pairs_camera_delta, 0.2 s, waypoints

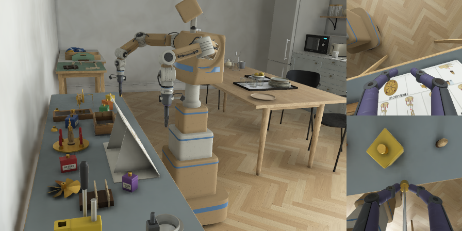R -404 -169 2395, -4 95 31, -9 -31 95, 15, tips 0 -16 145, 0 16 146. L -34 34 1499, -3 95 31, 5 31 -95, 27, tips 0 22 146, 0 -21 146. Base. Camera 653, 3 -95 -31

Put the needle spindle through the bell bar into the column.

R: position x=+0 y=-46 z=-19 rotation rx=+0.3 ry=-6.9 rz=-2.6 grip=-15 thumb thumb_x=+0 thumb_y=+16 thumb_z=-7 index index_x=+0 index_y=-24 index_z=-11 | L: position x=+0 y=+0 z=+0 rotation rx=+0.1 ry=+0.0 rz=+0.0 grip=-1 thumb thumb_x=+0 thumb_y=+0 thumb_z=+0 index index_x=+0 index_y=+0 index_z=+0
